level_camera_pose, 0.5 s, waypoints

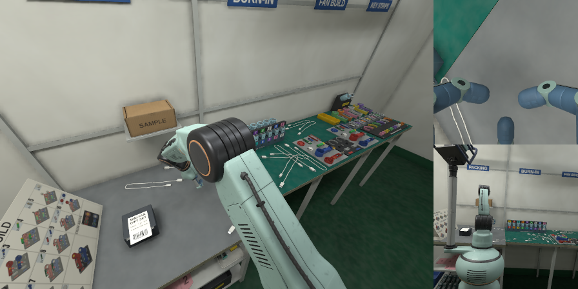R -77 612 561, 37 87 33, -66 50 -57, 32, tips 0 -27 134, 19 11 130, -19 11 131. Base. Camera 731, 0 59 81, 100 0 0
R481653390537587533434550443032t500500500i500500500m500500500 B500500500

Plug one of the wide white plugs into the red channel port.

R481653390537587533434550444036t500501498i503502502m497502502 B506509499
